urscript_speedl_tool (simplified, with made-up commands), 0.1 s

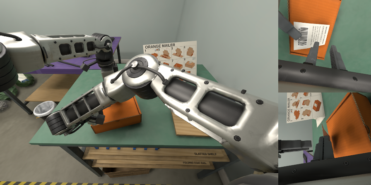R -129 367 336, 52 39 76, 16 83 -54, 0. L -139 339 413, 0 100 1, -28 -1 96, 28. Base. Head -15 43. Camera 522, 0 68 74, 100 0 0

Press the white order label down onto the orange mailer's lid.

right: speedl(in_tool([-0.017, 0.104, 0.011, 0.00, 0.00, 0.00]), a=5)
right: rq_move(255)
left: speedl(in_tool([0.002, -0.011, 0.033, 0.00, 0.00, 0.00]), a=5)
left: rq_move(189)
set_base([0.000, 0.000, 0.00])
set_head([0.00, 0.00])
